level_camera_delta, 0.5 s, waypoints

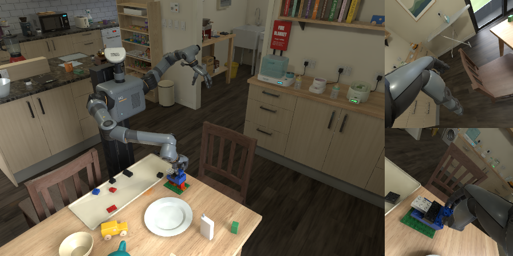R -70 968 1126, 0 100 1, 61 0 79, 25, tips 16 26 123, 25 68 124, 6 68 124, -14 43 57. L 61 674 1668, 1 100 0, -91 1 42, 96, tips 17 13 122, 29 -106 123, 6 -107 125, -18 -107 121. Base. Camera 1106, 0 52 85, 100 0 0

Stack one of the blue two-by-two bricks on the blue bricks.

R503508500500500499485t506537484i498480493m500481492r500500500 L499500500
